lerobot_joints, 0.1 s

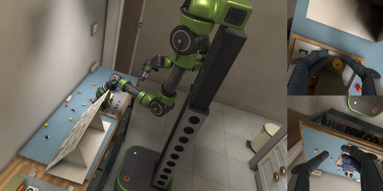R joints -13 -43 127 -50 -66 -80, 288 -261 143, 34 -1 -94, -38 91 -14, 29, tips 0 -24 145, 12 22 146, -12 22 147. L joints -30 -4 89 -38 -63 -128, 449 102 53, -2 15 -99, 97 26 2, 37, tips 0 29 146, 12 -25 147, -12 -25 146. Torso joints 832. Base. Camera 139 1050 1021, 5 -78 -62, -95 -23 21
{"right_j1.pos": -13.5, "right_j2.pos": -43.1, "right_j3.pos": 127.4, "right_j4.pos": -49.6, "right_j5.pos": -65.5, "right_j6.pos": -79.5, "right_grip.pos": 23, "right_thumb_x.pos": 0.0, "right_thumb_y.pos": -23.5, "right_thumb_z.pos": 145.1, "right_index_x.pos": 11.5, "right_index_y.pos": 22.2, "right_index_z.pos": 146.5, "right_middle_x.pos": -11.5, "right_middle_y.pos": 22.2, "right_middle_z.pos": 146.5, "left_j1.pos": -29.5, "left_j2.pos": -4.1, "left_j3.pos": 89.3, "left_j4.pos": -37.8, "left_j5.pos": -63.3, "left_j6.pos": -128.0, "left_grip.pos": 29, "left_thumb_x.pos": 0.0, "left_thumb_y.pos": 28.6, "left_thumb_z.pos": 146.3, "left_index_x.pos": 11.5, "left_index_y.pos": -24.9, "left_index_z.pos": 146.6, "left_middle_x.pos": -11.5, "left_middle_y.pos": -25.1, "left_middle_z.pos": 146.3, "t1.pos": 832.0, "forward.pos": 0.0, "left.pos": 0.0, "turn_left.pos": 0.0}

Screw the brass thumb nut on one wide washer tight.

{"right_j1.pos": -13.6, "right_j2.pos": -43.2, "right_j3.pos": 127.4, "right_j4.pos": -49.6, "right_j5.pos": -65.6, "right_j6.pos": -79.4, "right_grip.pos": 23, "right_thumb_x.pos": 0.0, "right_thumb_y.pos": -23.6, "right_thumb_z.pos": 145.0, "right_index_x.pos": 11.5, "right_index_y.pos": 22.8, "right_index_z.pos": 147.3, "right_middle_x.pos": -11.5, "right_middle_y.pos": 22.8, "right_middle_z.pos": 147.3, "left_j1.pos": -29.4, "left_j2.pos": -3.5, "left_j3.pos": 88.8, "left_j4.pos": -37.8, "left_j5.pos": -63.3, "left_j6.pos": -128.1, "left_grip.pos": 30, "left_thumb_x.pos": 0.0, "left_thumb_y.pos": 28.4, "left_thumb_z.pos": 145.8, "left_index_x.pos": 11.5, "left_index_y.pos": -24.9, "left_index_z.pos": 146.7, "left_middle_x.pos": -11.5, "left_middle_y.pos": -24.7, "left_middle_z.pos": 146.6, "t1.pos": 832.0, "forward.pos": 0.3, "left.pos": -0.1, "turn_left.pos": 0.0}
